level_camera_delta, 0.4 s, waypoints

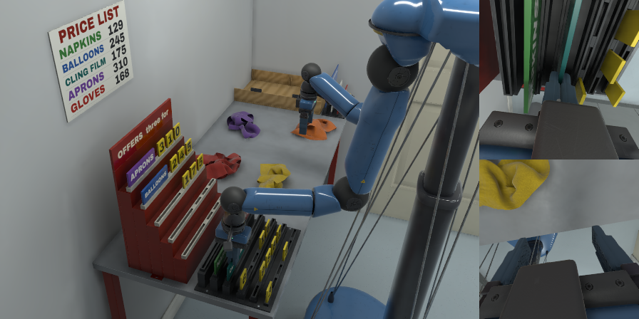R 274 885 1633, 0 100 0, 34 0 94, 94. L -9 1007 1011, 0 100 -1, 94 0 -34, 5. Base. Camera 1097, 1 54 84, 100 -1 0

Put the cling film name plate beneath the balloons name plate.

R500500500 L485429506500500500495 B500500500
